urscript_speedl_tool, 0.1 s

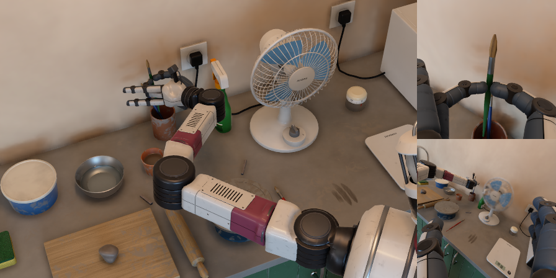R 576 1058 966, -79 7 61, 55 -37 75, 126, tips 0 -75 145, 23 74 147, 0 74 147, -23 74 147. L -209 1249 1439, -76 13 64, 64 -1 77, 3, tips 0 14 128, 23 -90 139, 0 -6 131, -23 -90 139. Camera 1469, -2 72 69, 100 3 0

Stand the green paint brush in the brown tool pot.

speedl(in_tool([0.000, 0.000, 0.000, 0.00, 0.00, 0.00]), a=5) # right
rq_move(0) # right
set_thumb([0.000, 0.000, 0.000]) # right
set_index([0.000, 0.000, 0.000]) # right
set_middle([0.000, 0.000, 0.000]) # right
set_ring([0.000, 0.000, 0.000]) # right
speedl(in_tool([-0.138, -0.004, 0.018, 0.00, 0.00, 0.00]), a=5) # left
rq_move(255) # left
set_thumb([0.000, 0.000, 0.000]) # left
set_index([0.000, 0.000, 0.000]) # left
set_middle([0.000, 0.000, 0.000]) # left
set_ring([0.000, 0.000, 0.000]) # left
